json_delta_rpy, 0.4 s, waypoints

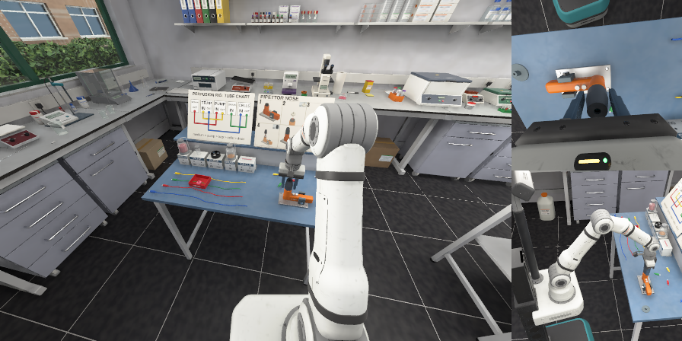R 600 -11 955, 0 0 -100, 19 98 0, 45. Base. Head 0 40. Camera 9 150 1546, 77 0 -64, 0 -100 0

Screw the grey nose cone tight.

{"arm": {"position": {"x": 0.5, "y": 0.1, "z": 0.6}, "rotation": {"roll": -0.2, "pitch": -0.4, "yaw": 51.4}}}
